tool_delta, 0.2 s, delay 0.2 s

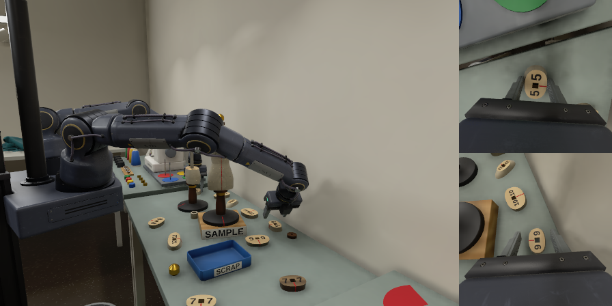R 160 378 919, -15 77 63, 97 1 22, 61. L -170 413 1320, -1 100 0, 99 1 13, 49. Base. Camera 429, 0 17 99, 100 0 0

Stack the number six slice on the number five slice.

R500500500 L499500476500500502498
